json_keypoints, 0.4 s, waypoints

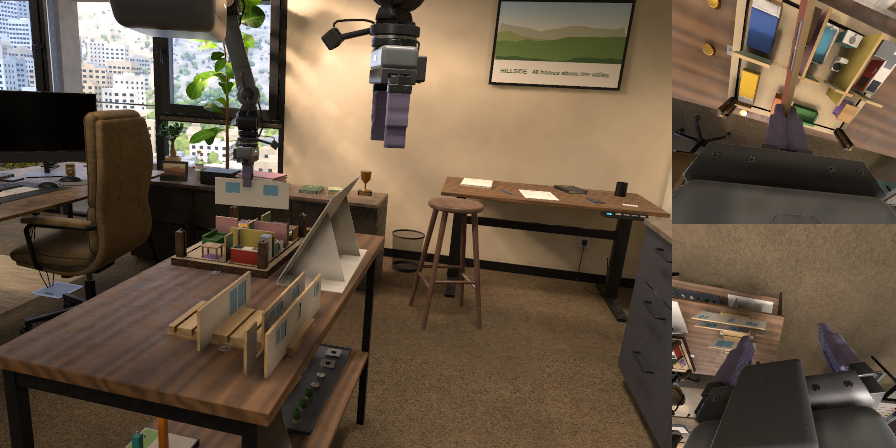R 367 -388 480, 0 0 -100, 0 -100 0, 94. L 114 590 222, 0 0 -100, -22 -97 0, 5. Base. Camera 205 -1151 544, 12 96 -25, 99 -11 5
{"right": {"points": [366.6, -388.1, 600.1, 366.6, -331.1, 480.2, 366.6, -445.1, 480.1]}, "left": {"points": [114.3, 590.3, 342.3, 111.6, 578.1, 222.3, 117.2, 602.6, 222.3]}, "base": [0.0, 0.0, 0.000]}

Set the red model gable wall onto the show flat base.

{"right": {"points": [366.7, -388.0, 600.0, 366.7, -331.0, 480.0, 366.7, -445.0, 480.0]}, "left": {"points": [161.0, 690.7, 335.9, 157.9, 682.1, 215.9, 164.8, 700.9, 216.0]}, "base": [0.1, 0.0, 0.000]}
